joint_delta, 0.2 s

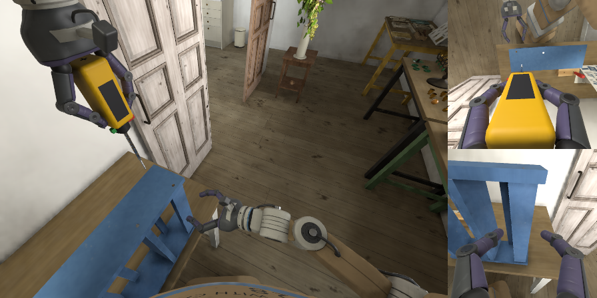R joints 6 14 -43 101 -28 -19 106, 330 69 273, 38 86 -34, 91 -41 0, 65, tips 0 -41 146, 0 40 146. L joints 150 13 -123 93 -73 58 133, 353 178 612, -2 -2 -100, -88 47 0, 35, tips 0 25 145, 0 -26 146. Torso joints 735. Base. Camera 91 -4 803, 66 -2 -75, -4 -100 0

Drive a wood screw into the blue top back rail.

R477463482414568546425501t500500500i500500500 L438500551547542429601485t500464482i500553466 B500500500
